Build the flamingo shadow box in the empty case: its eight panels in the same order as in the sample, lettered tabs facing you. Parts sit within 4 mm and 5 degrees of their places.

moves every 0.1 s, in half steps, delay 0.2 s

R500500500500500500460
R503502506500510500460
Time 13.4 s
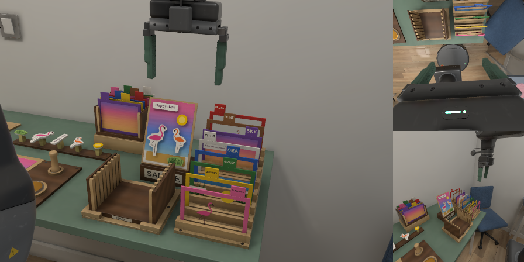C524 R495539397500600500597500478110e445477319

R505506517500524500460
R512514536500538500500
R520522553500546500460
R526530569500554500460
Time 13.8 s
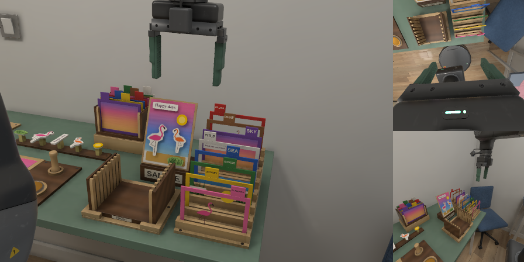C524 R497541400500600500593500462080e446477323

R527536573500558500460
R527540573500562500500
R526542572501566499500
R525546570501568499500
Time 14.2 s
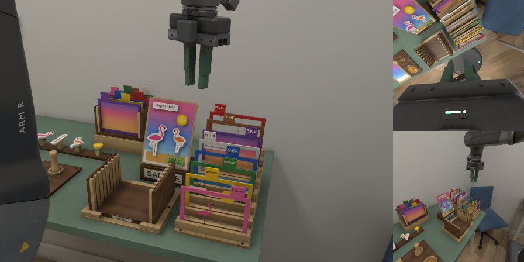C524 R503548415500600500569500428022e453479339

R523550566501568499500
R522558559503566500500
R520562553503564500500
R515568546500560500500
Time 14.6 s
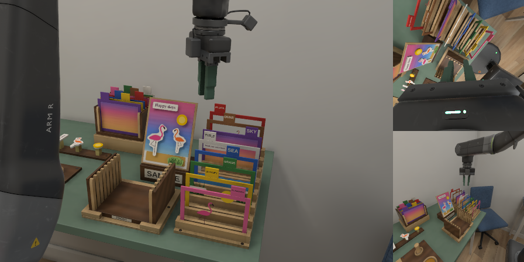C524 R508559430500600500526500403022e459484353

R513574537500554500500
R509572524501548499500
R505566511501542499500
R501556504501528499500
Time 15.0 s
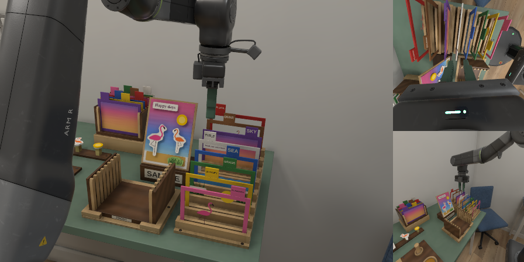C524 R511575438500600500485500401022e463489364

R499546501
R497532500
R499520499500500500500
R499510499
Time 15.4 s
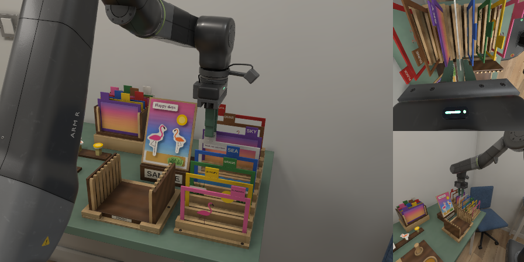C524 R511585439500600500473500404022e464492367

hold
hold
hold
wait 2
R499496496
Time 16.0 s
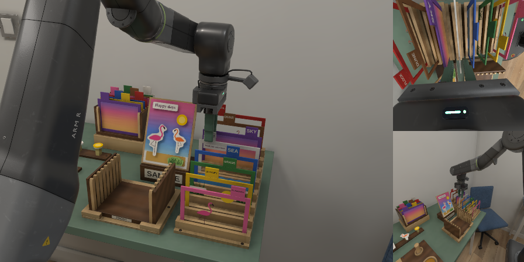C524 R511587439500600500473500404022e464492368

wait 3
R499498499500500500478
R499498499
hold
hold
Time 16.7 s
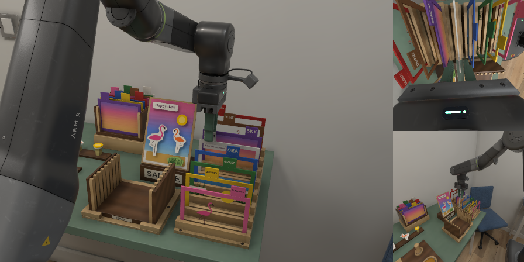C524 R511586439500600500473500404022e464492368

hold
hold
R499494499
R499478499
R499454499
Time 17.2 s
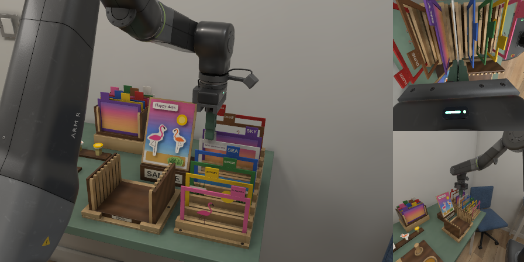C524 R511586439500600500473500404002e464492368

R497422497
R489402500
R463402507
R434420515
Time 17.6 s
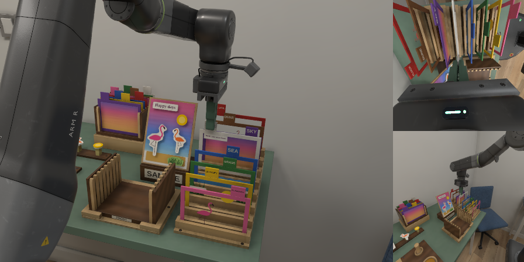C524 R511574439500600500473500404002e462489363

R410442518
R396464518
R391480512
R388490503
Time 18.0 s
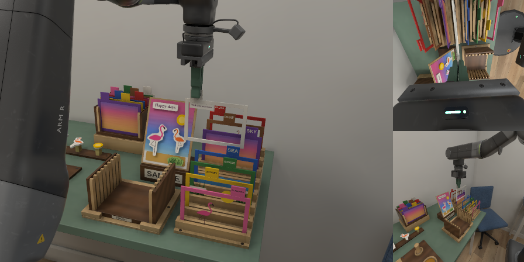C524 R496559443500600500473500404002e455486360

R389496489
R390502474
R400504454
R412508435
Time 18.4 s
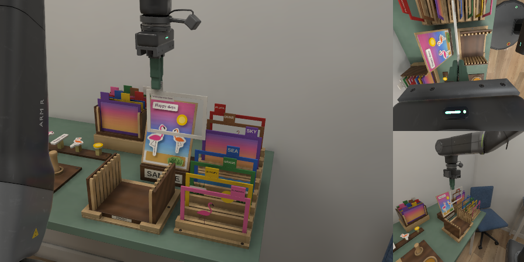C524 R472558442500600500473500404002e446483353

R428516417501500501500
R443524410
R463534417
R475542433
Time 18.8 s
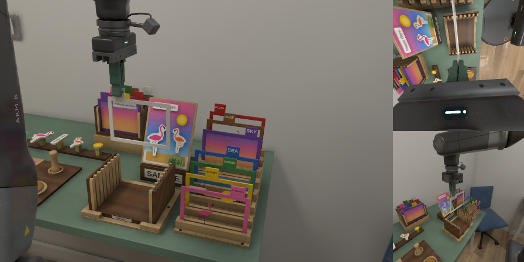C524 R455561428500600501473501404002e442478337

R487540460
R495528483
R499514496
hold
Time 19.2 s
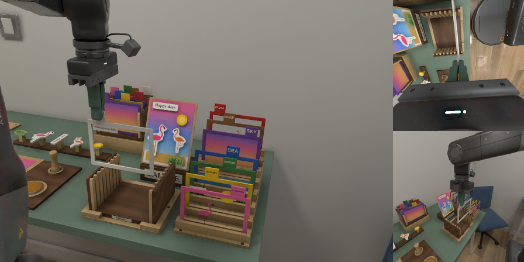C524 R450568417500600501473501404002e442477330

hold
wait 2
R503500500
hold
hold
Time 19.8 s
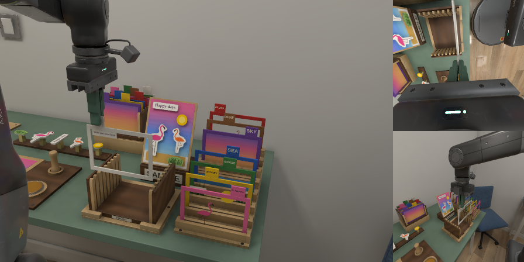C524 R450570416500600501473500404002e442477330

R500500500
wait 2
R500510497
R502524496
R502536496
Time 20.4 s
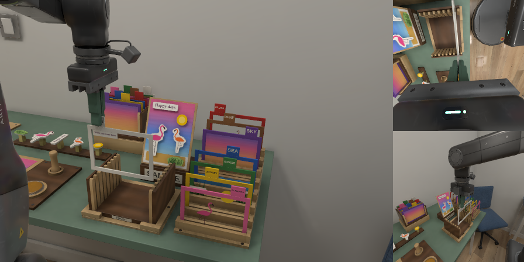C524 R450571416500600501473501404002e442478331

R500546497
R499560499
R500572500
R500574500
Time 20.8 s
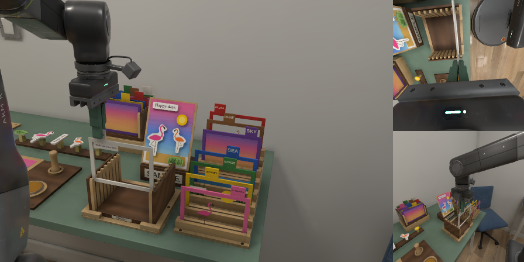C524 R450581416500600500473500404002e442478335

R501566499
R501546499
R501526499500500500520
R499512499
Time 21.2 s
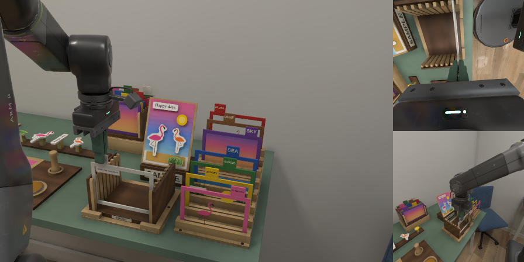C524 R450594416500600500473500404002e441480343

hold
hold
R501498499
hold
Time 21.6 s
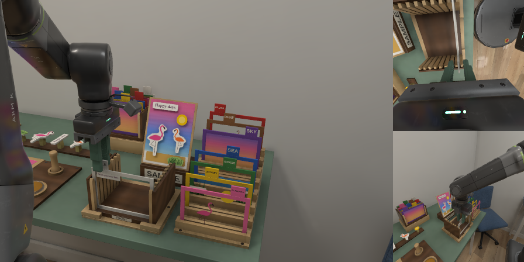C524 R450596416500600500473500404022e441480344

hold
hold
R501480499
R507458499
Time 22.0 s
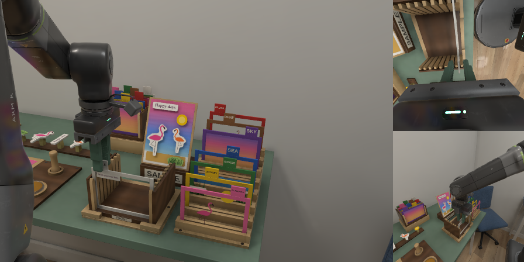C524 R450596416500600500473500404022e441480344

R531444498
R561442501
R589454501
R605470501
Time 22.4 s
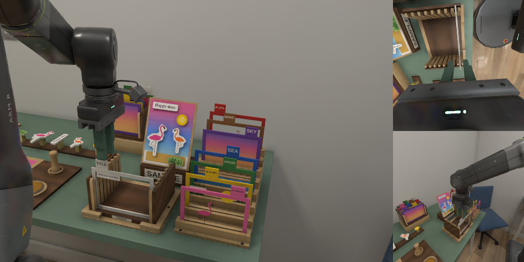C524 R455587416500600500473500404022e442479340

R612484499
R615490499
R615496499
R613500501
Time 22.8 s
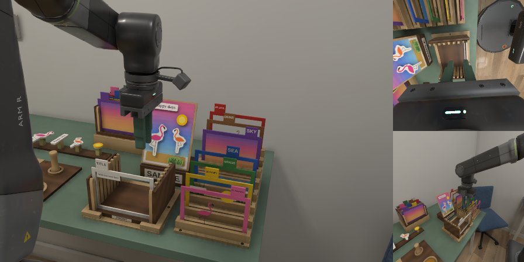C524 R480581416499600500473500404022e448479341

R613504501
R613508501
R610514501
R602522500
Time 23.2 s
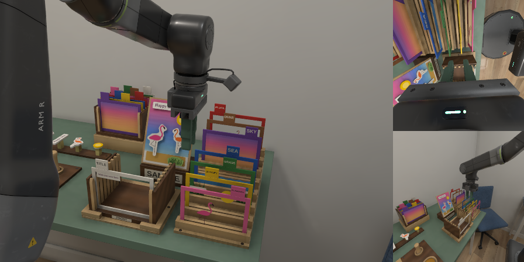C524 R504582417499600500473500404022e457482349

R576536500
R548544499
R521540499
R504526499
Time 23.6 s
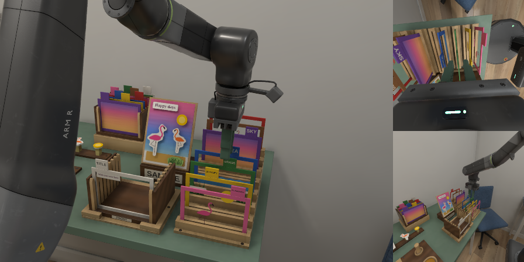C524 R521589417499600500473500404022e467487356

R496512498
hold
hold
hold
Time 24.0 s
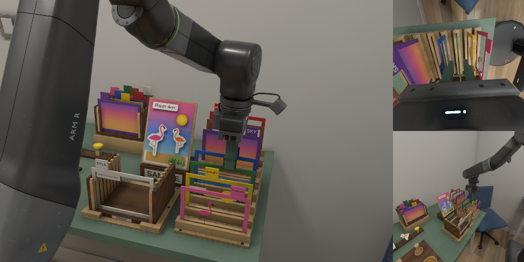C524 R522593417500600500473500404022e468488358

hold
hold
R497498497
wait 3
R499498501
R498496504500500500478
hold
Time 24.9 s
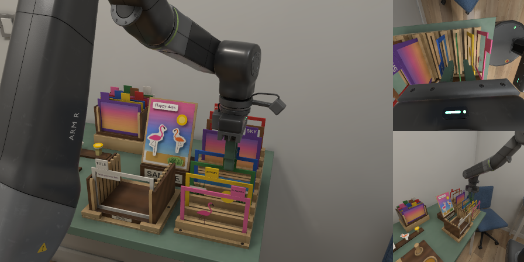C524 R522593417500600500473500404022e468488358

hold
hold
hold
hold
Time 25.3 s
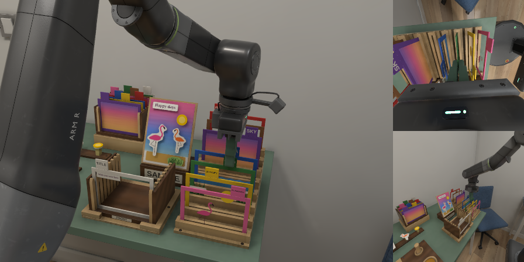C524 R522592418500600500473500404002e468488358

R499496499
R499480499
R497460497
R497430497
R492408500
R469406505
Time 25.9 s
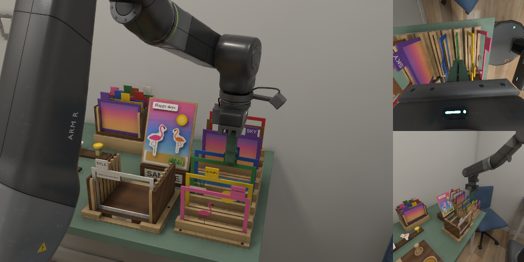C524 R522589418500600500473500404002e467487357

R443418509
R420434512
R408448513
R399460509
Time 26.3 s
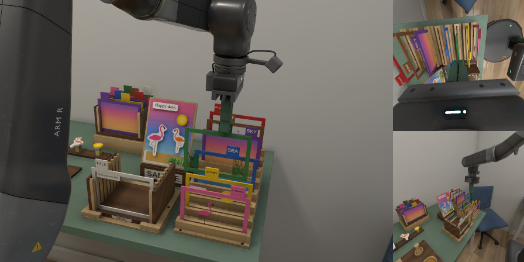C524 R516570419500600500473500404002e461483350

R395468505
R392476499
R393482497
R396498488
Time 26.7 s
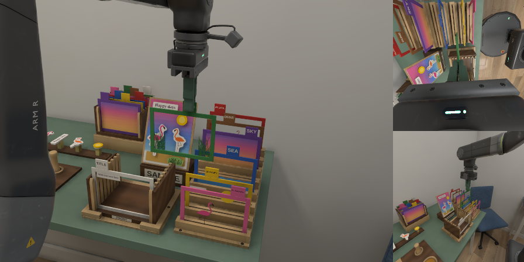C524 R495561421500600500473500404002e452480342

R402514480
R426534476
R453550479
R478546485
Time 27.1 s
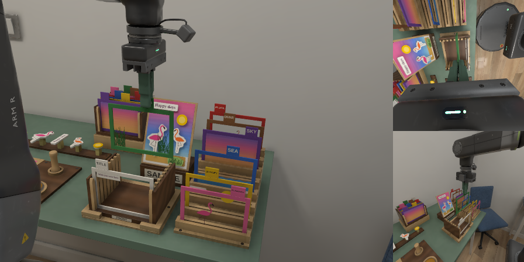C524 R471561418500600500473500404002e445478333

R493532493
hold
R500504500
R500500500
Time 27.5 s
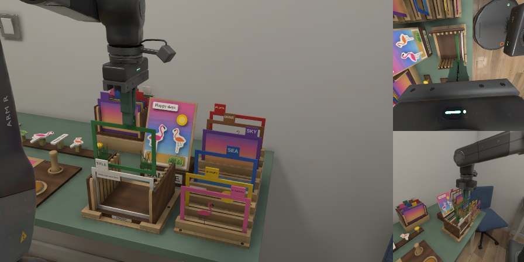C524 R466570416500600500473500404002e444478333

hold
hold
hold
R501500499
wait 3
R500510497500500497500
R499524496
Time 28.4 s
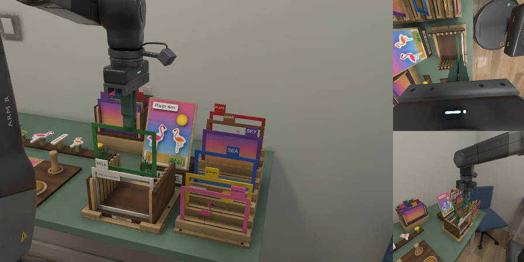C524 R467570416500600500473500404002e444478333

R499536499
R500544500
R501560499
R500572497
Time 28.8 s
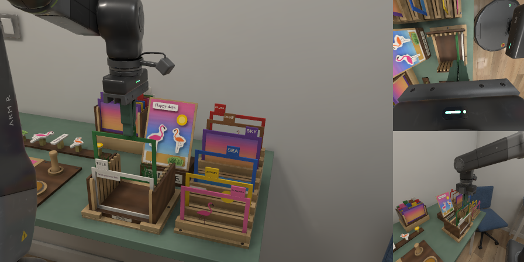C524 R467578416501600500473500404002e445478336

R500572500
R500562500
R499544499
R499526499500500500520
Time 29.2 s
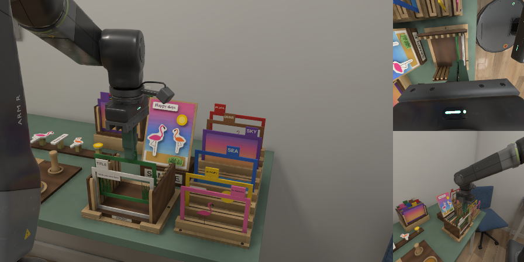C524 R467592416501600500473500404002e445480344

R500510497
hold
hold
hold
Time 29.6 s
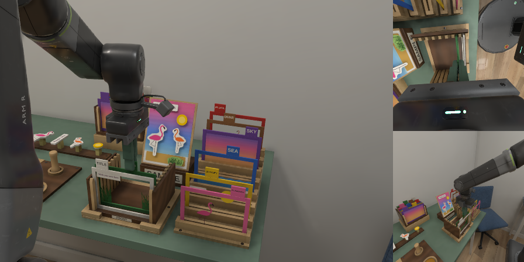C524 R467596416501600500473500404002e445481346

hold
hold
hold
R500482500
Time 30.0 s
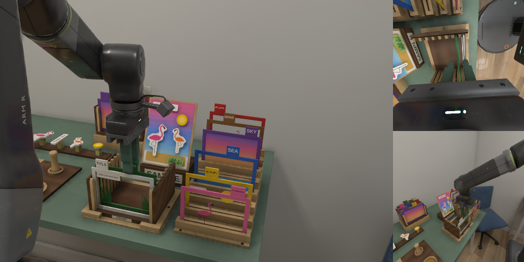C524 R467596416501600500473500404022e445481346

R503460500
R517434509
R535420522
R557428537
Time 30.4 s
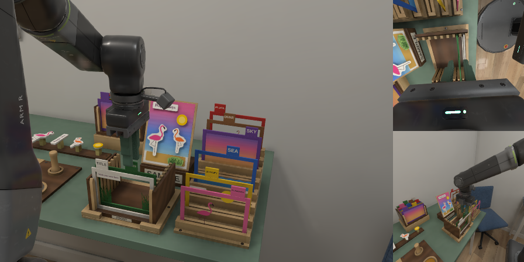C524 R468588417501600500473500404022e445480342

R573444546
R583460554
R586466557
R586470557
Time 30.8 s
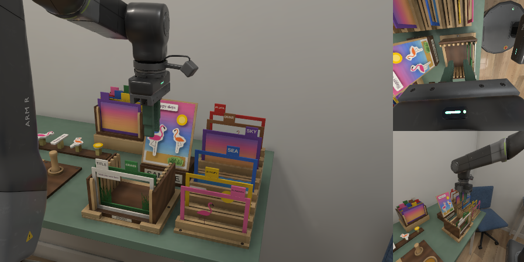C524 R482575426501600500473500404022e449481347

R586468557
R586468557
R587470555
R587478555501502501500
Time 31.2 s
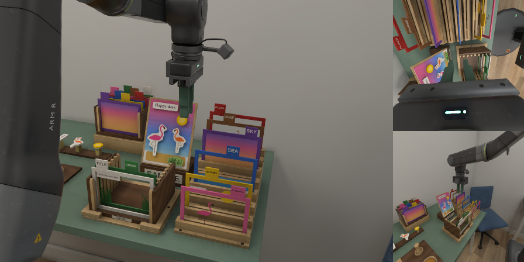C524 R501569439501600500473500404022e458487360

R586488557
R575516551
R560544540
R537558522
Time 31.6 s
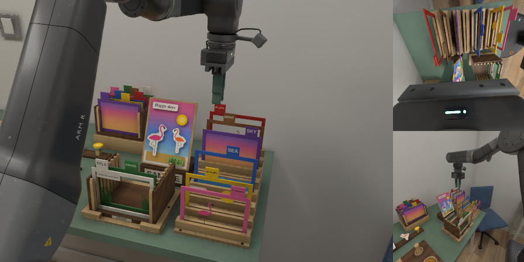C524 R517566449500600500472500404022e466494371

R517558509
R500544500
R499528499
R499512499
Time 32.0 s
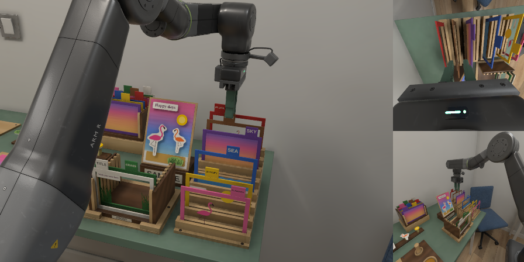C524 R524579454500600500472500404022e472502380

R499502499
hold
hold
hold
hold
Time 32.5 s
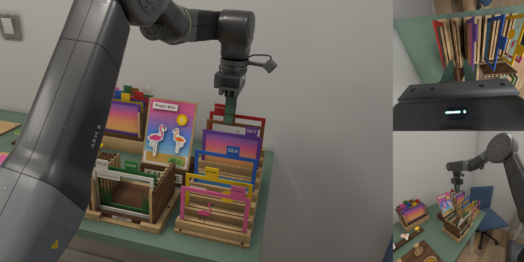C524 R524581454500600500472500404022e472502380

R497498497
hold
hold
hold
R499498499500500500478
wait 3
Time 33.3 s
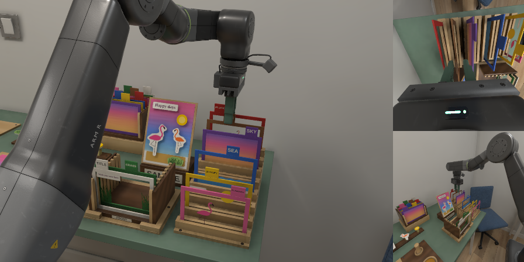C524 R524581454500600500472500404022e472502380

hold
hold
R497488497
R497472497
R497444497
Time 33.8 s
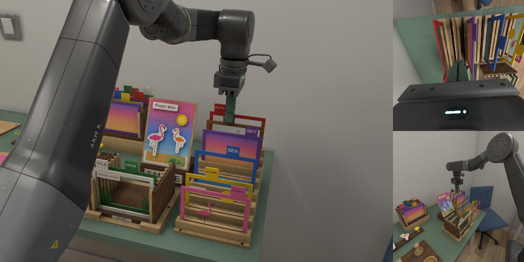C524 R524581454500600500472500404002e472502379

R499418499
R499400499
R499394499
R495394494
